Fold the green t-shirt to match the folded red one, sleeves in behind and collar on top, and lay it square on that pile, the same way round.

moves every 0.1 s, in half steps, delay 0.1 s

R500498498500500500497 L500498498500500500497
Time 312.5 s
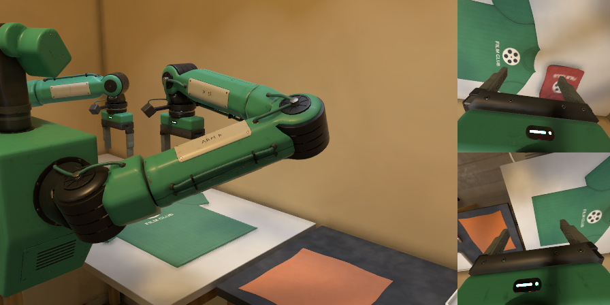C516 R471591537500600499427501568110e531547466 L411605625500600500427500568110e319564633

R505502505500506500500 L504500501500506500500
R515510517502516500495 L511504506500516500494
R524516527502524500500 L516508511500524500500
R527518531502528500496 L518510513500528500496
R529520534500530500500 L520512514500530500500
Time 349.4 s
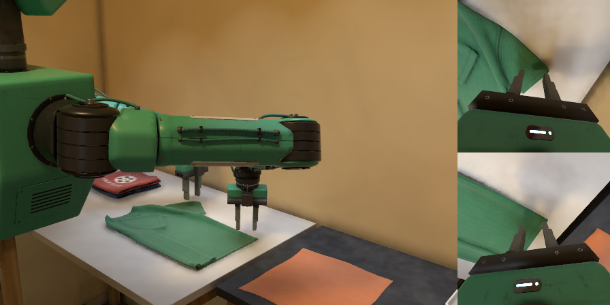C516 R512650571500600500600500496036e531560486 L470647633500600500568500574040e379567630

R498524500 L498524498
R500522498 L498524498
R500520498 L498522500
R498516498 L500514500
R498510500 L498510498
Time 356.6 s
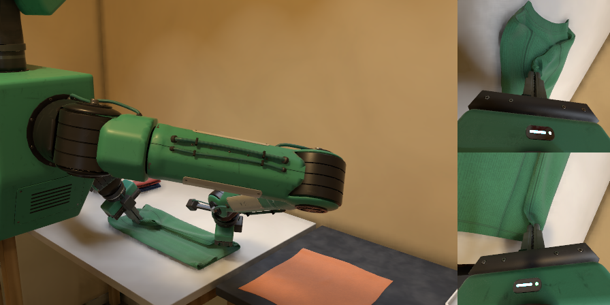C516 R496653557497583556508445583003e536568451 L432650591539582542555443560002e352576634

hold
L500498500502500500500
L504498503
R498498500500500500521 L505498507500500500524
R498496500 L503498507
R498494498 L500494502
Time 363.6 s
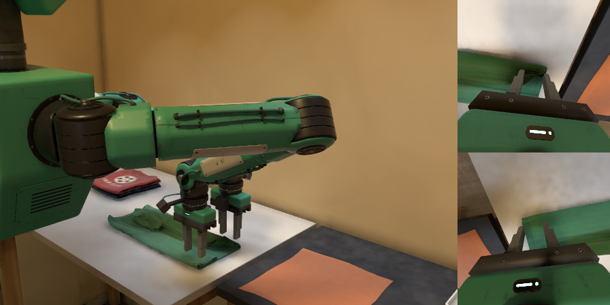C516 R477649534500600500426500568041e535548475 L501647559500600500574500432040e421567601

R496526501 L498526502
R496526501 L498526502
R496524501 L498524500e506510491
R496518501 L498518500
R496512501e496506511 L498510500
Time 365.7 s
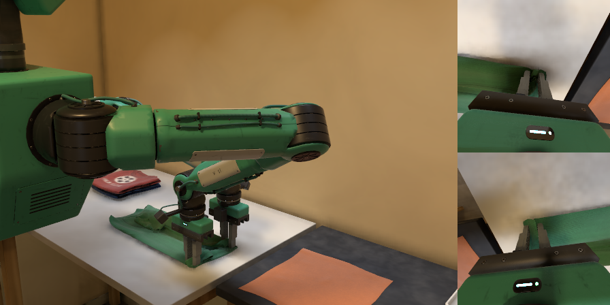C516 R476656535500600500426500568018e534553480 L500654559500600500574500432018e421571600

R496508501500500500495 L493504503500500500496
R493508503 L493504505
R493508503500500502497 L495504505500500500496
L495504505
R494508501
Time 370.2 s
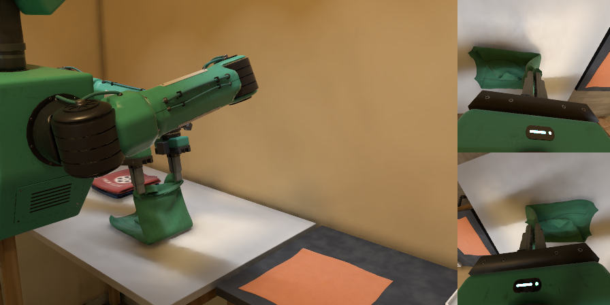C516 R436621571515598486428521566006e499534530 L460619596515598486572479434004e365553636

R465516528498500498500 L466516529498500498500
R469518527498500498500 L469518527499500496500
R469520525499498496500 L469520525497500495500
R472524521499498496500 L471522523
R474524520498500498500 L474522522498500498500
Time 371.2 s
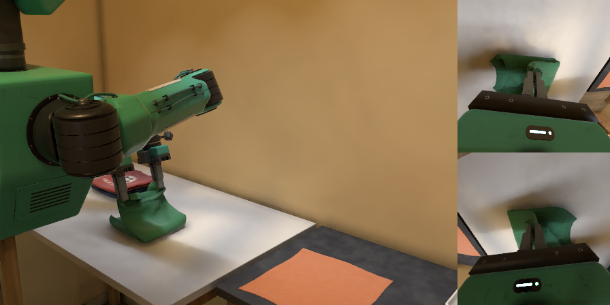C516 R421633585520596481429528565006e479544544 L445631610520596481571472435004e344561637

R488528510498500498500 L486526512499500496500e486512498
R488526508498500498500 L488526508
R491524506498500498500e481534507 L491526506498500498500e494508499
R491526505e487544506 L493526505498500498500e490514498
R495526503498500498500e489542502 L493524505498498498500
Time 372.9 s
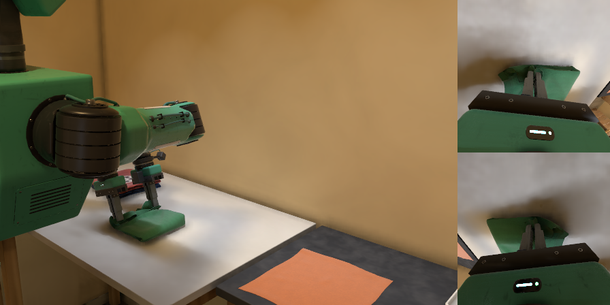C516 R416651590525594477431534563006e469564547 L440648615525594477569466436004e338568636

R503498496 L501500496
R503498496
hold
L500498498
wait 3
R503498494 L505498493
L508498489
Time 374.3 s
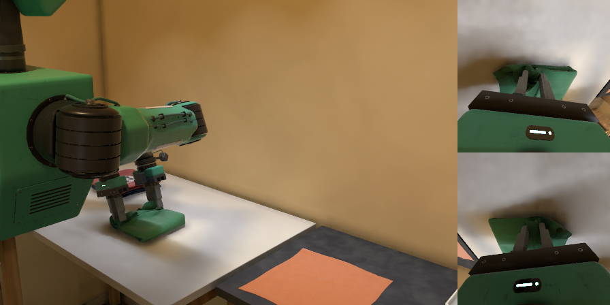C516 R417651588525594477431534563024e471564547 L443648612525594477569466436024e341569636

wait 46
R498496498 L500496498
R495488503504500503500 L496488501502500502500
R491476506507500507504 L491476506505500505504
R488468508508500510500 L488468510509500508500
R488464510508500510505 L486462510510500510504
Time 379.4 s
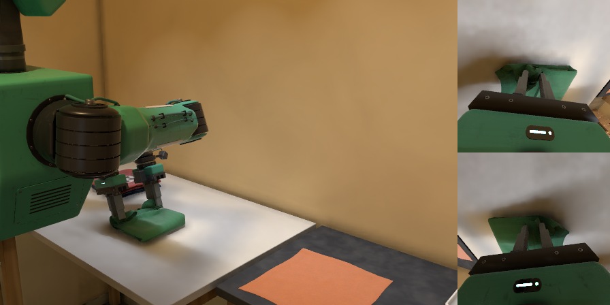C516 R416649589523595479430531564027e472563547 L442646613523595478570468436028e340568636

R491460506510500512500 L491460506512500512500
R496460499512500512500 L496458501512500512500e522470504
R501472496 L501472496506500509500e518476503
R501488496504500503500
hold
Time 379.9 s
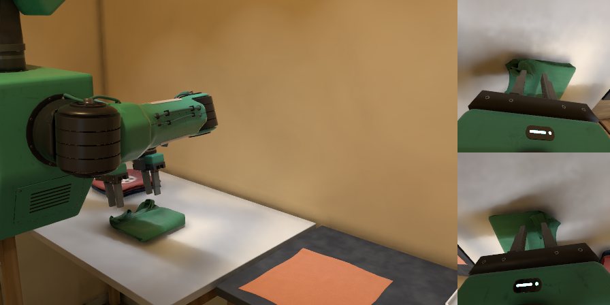C516 R415640591515598487428519566032e478558545 L440637615514598487572481433032e343561637

hold
R500498498
hold
hold
L501498496
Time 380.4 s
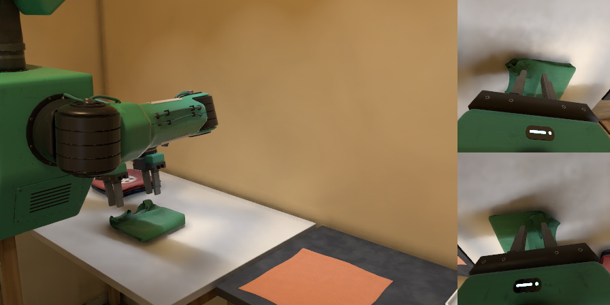C516 R414640591514598487428519566032e478558545 L440637615514598487572481434032e343561637

hold
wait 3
R506498491502500502500 L508496491504500503500
R515496482505500505503 L515496484505500505503
R525494476507500507500 L523494476507500507500
R530494471508500510500 L527496472509500508500
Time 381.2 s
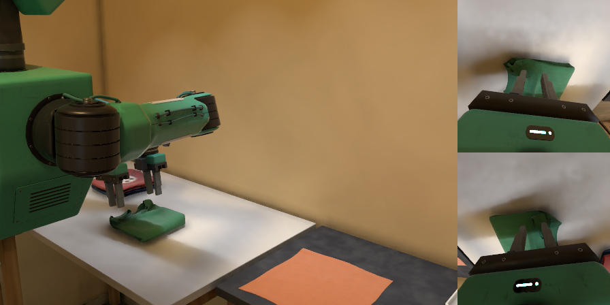C516 R416640590513598488427517567035e481557543 L441637614512599488573483433035e346560637

R534496467508500510500 L530496469508500510500
R537496464508500510504 L533496465510500510504
R540498460510500510500 L535496462510500510500
R542498459510500512500 L537496462512500512500
R544498459510500512500 L539498462512500512500e580490484
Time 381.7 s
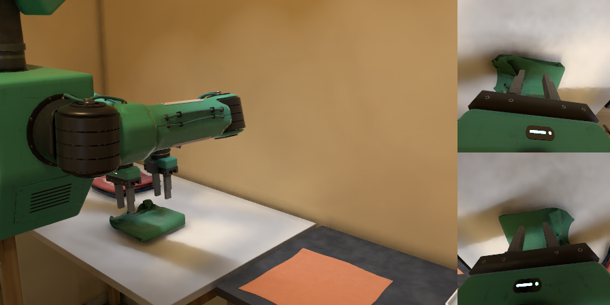C516 R424639582504600496426505567039e496556534 L449636606504600496574494432039e361560636

R542500459510500512503 L539500462510500512503
R540506460510500510500 L535506464510500510500
R537512464510500510500 L533510465510500510500
R534516467508500510500 L530514469509500508500
R532518471507500507500 L527516474507500507500
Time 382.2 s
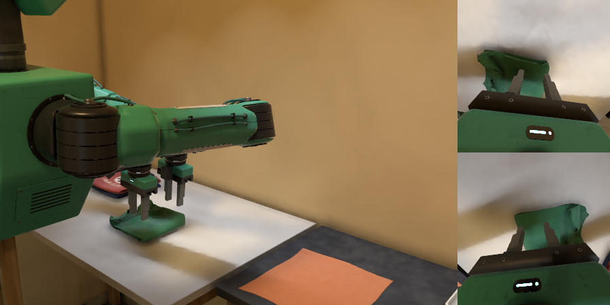C516 R435640572494600506426491567042e513558519 L459638597494600506574509433042e381559631

R525518476505500507500 L520518477507500507500
R520516479505500505500 L518518481505500505500
R517514483503500505500 L513514484504500503500
R512510488504500503500 L510510488504500503500
R505506493
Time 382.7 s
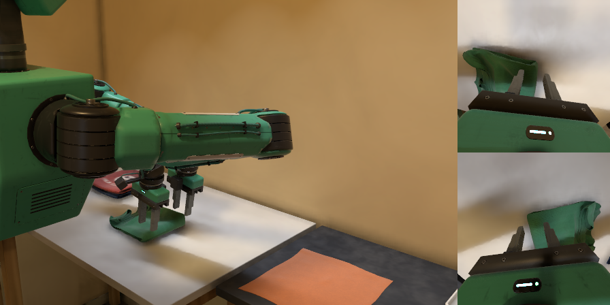C516 R442645566488599511427484567042e520562508 L465643591488599511573516433042e391561626

hold
hold
hold
hold
hold
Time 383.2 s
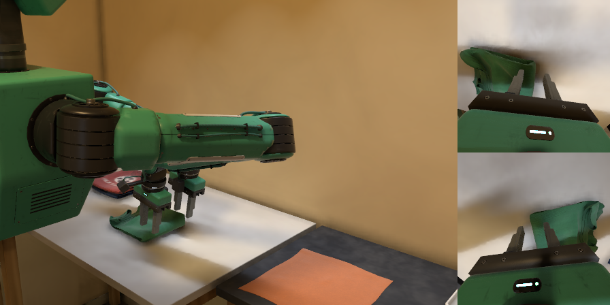C516 R443646565487598512427483566042e521562506 L465643590487598512573517434042e393562625

R498498500 L498498500
hold
hold
L498498500
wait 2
R498502500 L498504500
R498508500 L498510500
R498516502 L496516499
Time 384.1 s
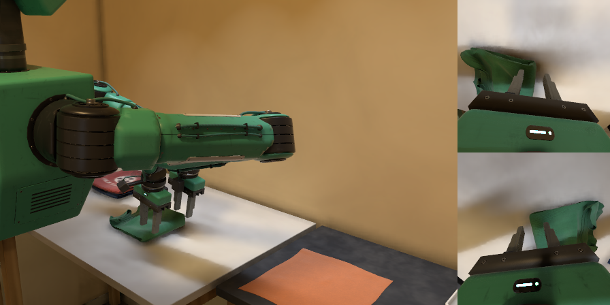C516 R443646565487598512427483566042e521563507 L465644591487598512573517434042e393562625

R498522502 L496520499
R496526501 L494526499
R496528501 L494530499e503512496
R498526502 L494528499
R498522502 L496524499
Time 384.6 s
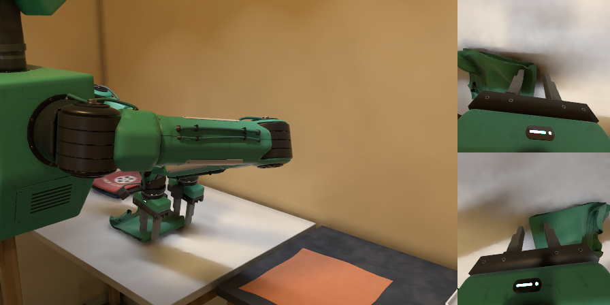C516 R442652566487599512427483566042e520566508 L464650591487598512573517434042e393565624

R496518501 L496518499
R496512499 L498512502
R498506500 L498506500
hold
hold
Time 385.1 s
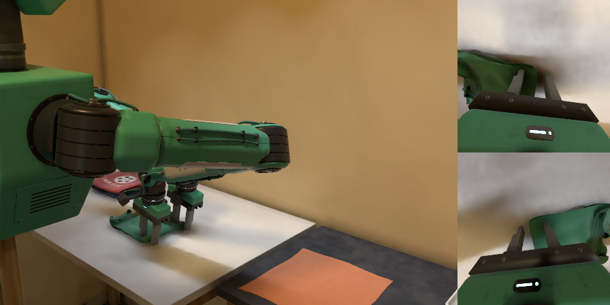C516 R442656567488599512427483566042e519569508 L464654591487598512573517434042e393567624

hold
R498504500500500502497 L498502502500500500497
R496504501500500502493 L496502501500500500493
L496500501
R493504503502500500488 L496500501500500500495
L495502503
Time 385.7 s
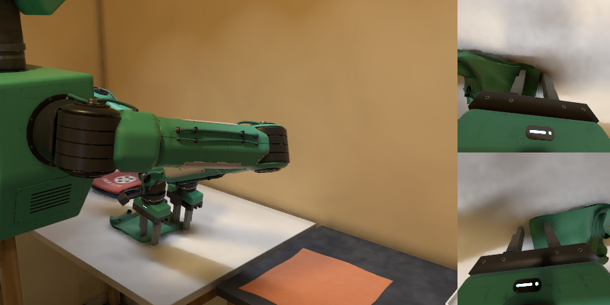C516 R442656567487599511427483567043e519569509 L464654591487598512573518434035e393567624

R493502505502500500483 L496502501498500500494
R495502503 L496500501
R496502501500500500494 L496502501500500500496
R496502501 L496502501
R498502500500500500496 L496502501500500498494
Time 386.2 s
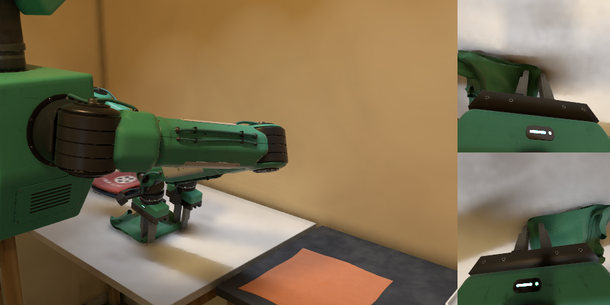C516 R441656568487598512427483566021e518569510 L463654592487598512573518434022e392567625

R496502499 L493502503
R496502501500500500494 L493502503498500500495
hold
R496502501498500500495 L495504503500500500495
R496502501 L495502503
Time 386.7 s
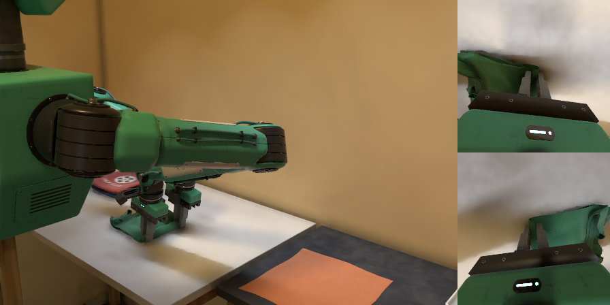C516 R440656568487598512427482566013e518569510 L462654593487598512573517433014e391567625

R495502503500500500497 L493504503500500500496
L493504503
R496504501 L493504505
R496504501 L493504505
R493504503
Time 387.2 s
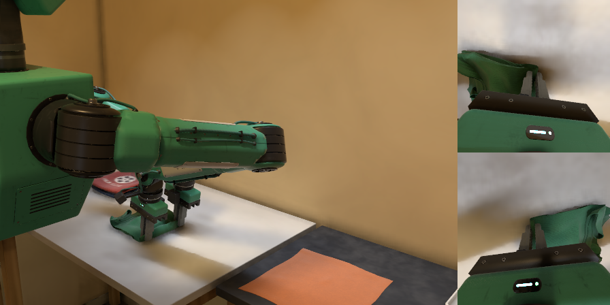C516 R440656569487598512427482566008e517569511 L462653593487598512573517433008e390566626

hold
L496504501
hold
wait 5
R498496500498500500500 L496496501
R498488500 L496490501498500498500
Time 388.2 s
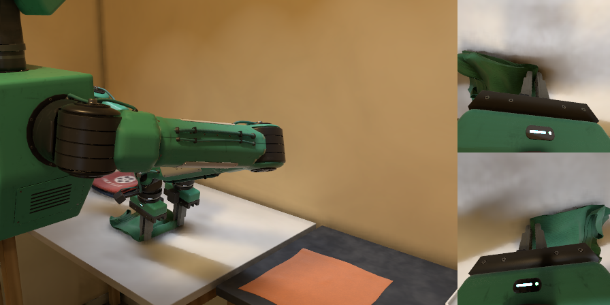C516 R439656569487598512427482566008e517569511 L461653594487598512573517434008e390566626

R496482499498500498500 L496484501
R496480499496500497500 L498480500498500498500
R496476499496500497500 L498476500498500498500
R498474500498500498500 L498474502496500497500
R496474501498500498500 L496472501496500497500
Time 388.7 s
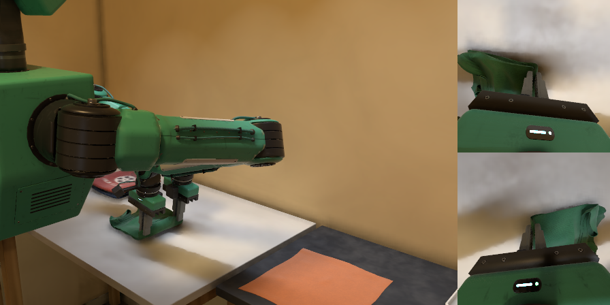C516 R438651570489599510427485567007e516566513 L461649594489599510573515433007e388564627

R496474501498500498500 L496472501498500498500
R494472501496500497500 L496472501498500498500
R494470501496498497500 L496472501498500498500
R493470503497500495500 L495470503497500495500
R493470503 L493468503e486480508
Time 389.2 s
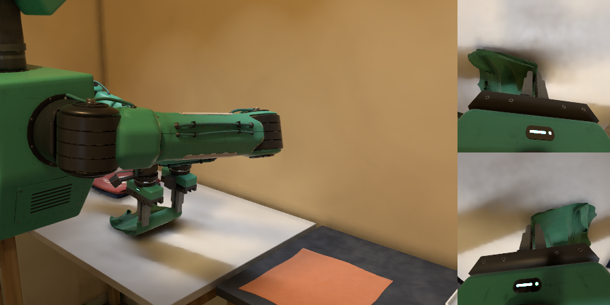C516 R438644571491599507426489567007e515561516 L460642595491599508573512433006e383561630

R493468503498500498500 L493468503498500498500
R493466503496500497500 L493466503498500498500
R491464505 L493464505496500497500
R489464506496500497500 L489464506496500497500
R488462508497500495500 L488462508496500497500
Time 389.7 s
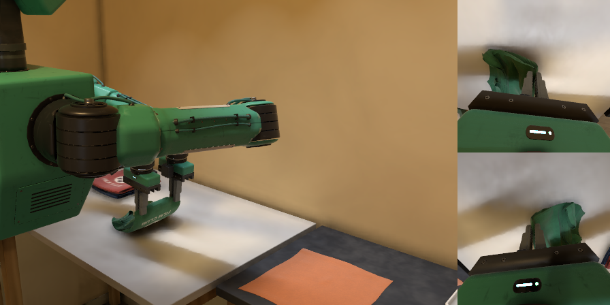C516 R436636572494600505427492567007e513557518 L458634596494600506573508433006e380556631

R486462510 L488462510497500495500
R484460511498500498500 L486460512
R486460512496500497500 L484460511496500497500
R484458511496500497500 L483456513496500497500
R482458511497500495500 L483458513
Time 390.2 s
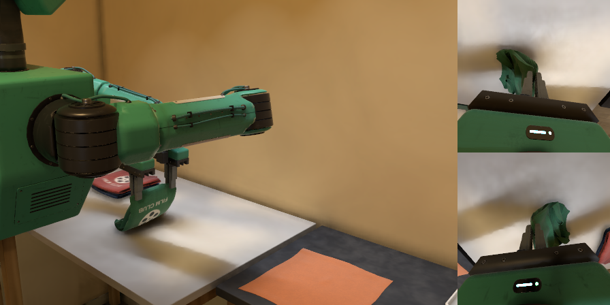C516 R433626575497600503426496568007e510551523 L455624600497600503574504432006e372552634

R483456513 L484458511498500498500e475476506
R484458511498500498500 L484458509497500495500
R486458510496498497500 L486456510
R486458508497498495500 L488458512496498497500
R488456510 L488456512496498497500
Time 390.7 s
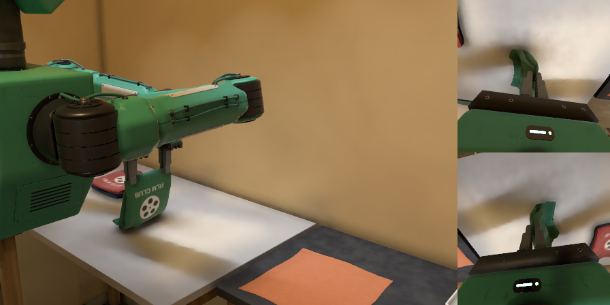C516 R428616579500600500426500567007e504544527 L451614603500600500574500432006e364547636

R488456510498498498500 L488454512496498497500
R490456510496496497500 L488454512498496498500
R494456509497494495500 L489456514498494498500
R497456508497494495500 L491458515497494495500
R499462506496494497500e487472504 L494460511497494495500
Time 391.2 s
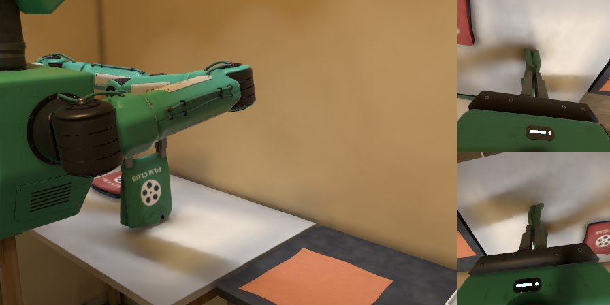C516 R426604582503600498424504565007e500537530 L448602607503600498576496435006e357543637

R503466505496494497500e489476502 L496466509497494495500e486486500
R508470503497492495500 L501470508496492497500
R514472500497488493500 L505472509497488495500
R520474502497484493500 L508474512497484495500
R528476503495482493500 L511474516497482493500
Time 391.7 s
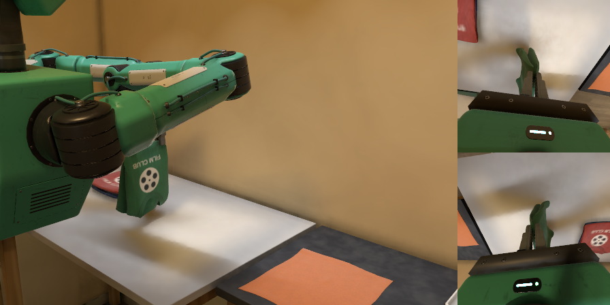C516 R427596584507600495420509559007e497531531 L447594611507600495580491440006e353540637

R534476504495480493500 L513476517495480491500
R538478503495476493500 L513478517495476491500
R540480505495476491500 L515480517495474491500
R542482505497476491500 L517480517497474491500
R544482506497474491500 L517482519497474491500
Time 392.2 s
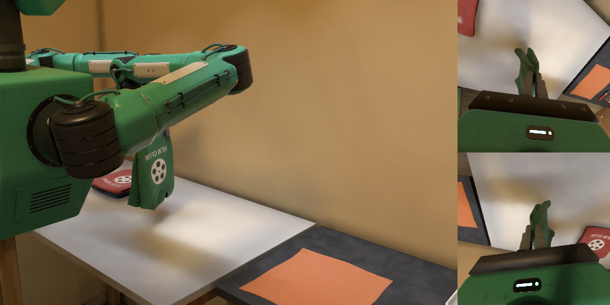C516 R436591586515599493411517542007e498528529 L450588616515599493589483458006e351539637

R544484506497474491500 L517484517497476491500
R544486506498476489500 L516486515497476491500
R542490505498478489500 L516488513499476492500e498494500
R540490505497478491500 L516490511499478492500
R538492505499480494500 L515492509499480492500
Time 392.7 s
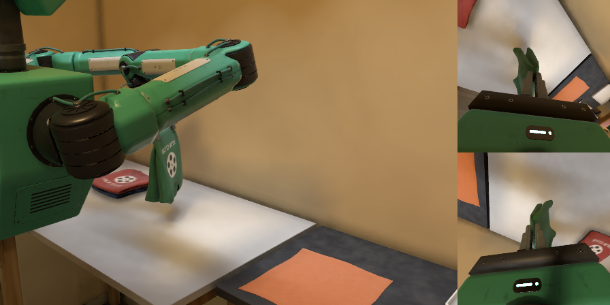C516 R447587589524597495405525521007e501525526 L455585621524597495595475479006e350539637

R538492505499482492500 L515494509499482492500
R536494504499482492500 L515494509499482492500
R534492504499482492500 L517494507499482494500
R536494504501482494500 L517494505501482494500
R536494504501484494500 L518492503501484494500
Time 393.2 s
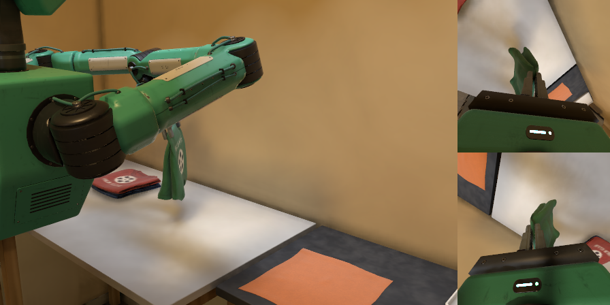C516 R457586591531595498405531504007e503523523 L459584624531595498595469495006e350539637

R536496502501484494500 L516492503501484492500
R534494502501484492500 L516494503501484492500
R534494504501484492500 L516496503501484494500
R532496504499486494500 L518496501501486494500
R534496502501488494500 L518496499501486494500
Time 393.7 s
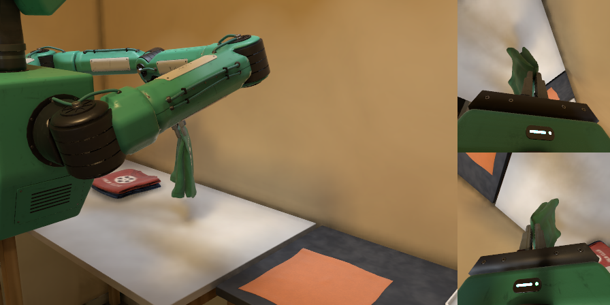C516 R466585593536593504407537491007e507522520 L463583625536593504593464509006e351539637

R532496502501488494500 L516496499501486494500
R530496501501486494500 L516496501501486494500e513494498
R530496501501486496500 L514496500501488496500
R530496501501488496500 L516496501503488496500
R528496501503490496500 L516498499503488496500
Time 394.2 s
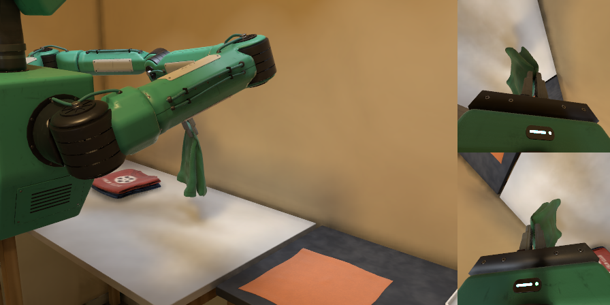C516 R475584594540591509411541480007e510522516 L468582626540591509589459520006e354538637

R526498501503490494500 L515498497501490494500
R524498500501490494500 L513496498501490496500
R514498500
R506496499500498500500 L502498498
R500498498
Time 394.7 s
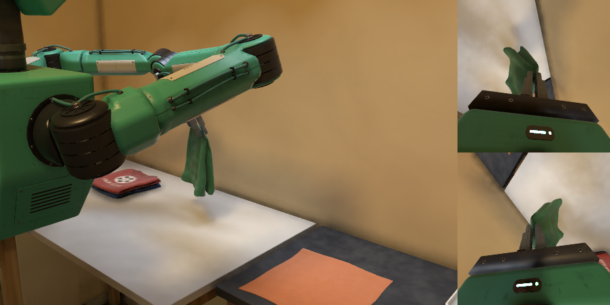C516 R481584595542590513414544473007e512522513 L471582626542590513586456527006e357537636

hold
hold
hold
R499498496
R499498494 L501496496
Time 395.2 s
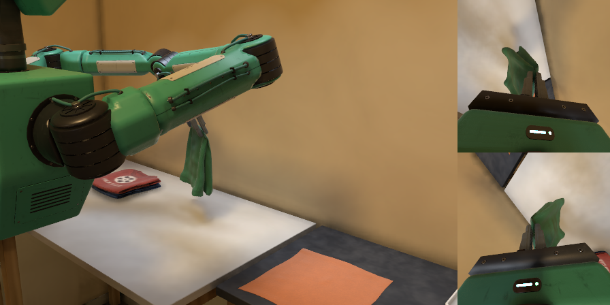C516 R481584595542590513414544473007e512522513 L471582626542590513586456527006e357537636

hold
hold
L499498496
hold
hold
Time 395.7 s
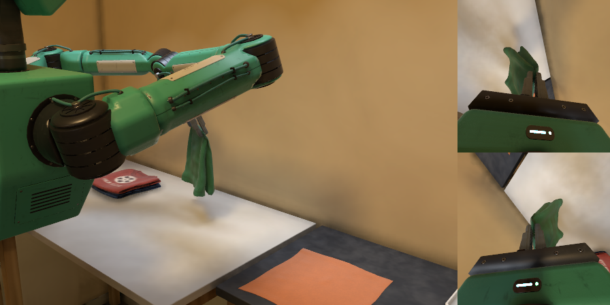C516 R481584595542590513414544473007e513522513 L471582626542590513586456527006e357537636

hold
hold
hold
hold
hold
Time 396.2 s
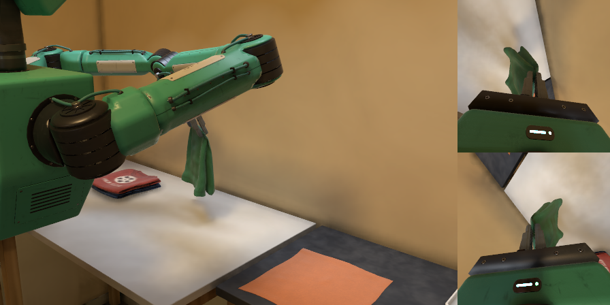C516 R481584595542590513414544473007e513522513 L471582626542590513586456527006e357537636

hold
hold
hold
hold
hold
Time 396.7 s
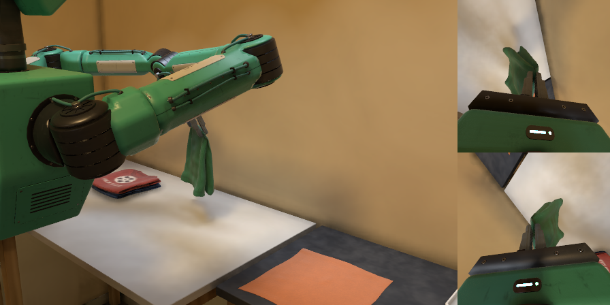C516 R481584595542590513414544473007e513522513 L471582626542590513586456527006e357537636

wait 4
B500501503
B501503513
B503506528
B504509543
B504512554
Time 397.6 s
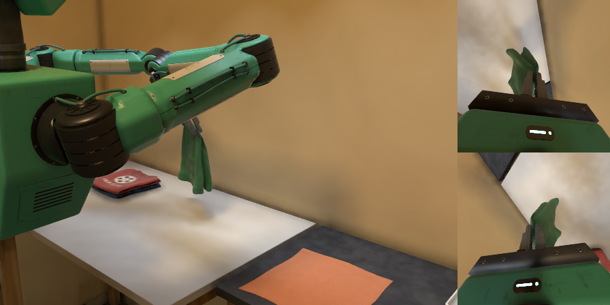C516 R474584601541590516416544468007e511522519 L463582632541590515584457531006e350537636

B505515564
R496496497 B505516571
B506517576
B505516575
B506516573
